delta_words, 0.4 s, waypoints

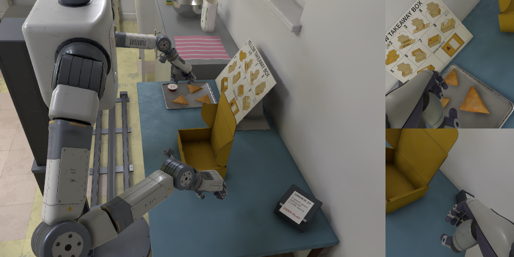R 116 827 614, 12 99 7, 87 -14 47, 28, tips 15 25 124, 21 68 125, 4 69 125, -13 69 121, -27 71 109. L 18 867 1294, 0 100 0, -99 0 12, 28, tips 16 -17 108, 16 -77 109, 6 -44 74, -10 -40 66, -22 -39 60. Base. Camera 1761, 5 67 74, 100 -8 0

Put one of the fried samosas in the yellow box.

R right 0 close 1t500500500i500500500m500500500l500500500 L down 23 near 1 tipaway 0 open 2t500501499i500499499m500500500r500500500l500500500 B500500500
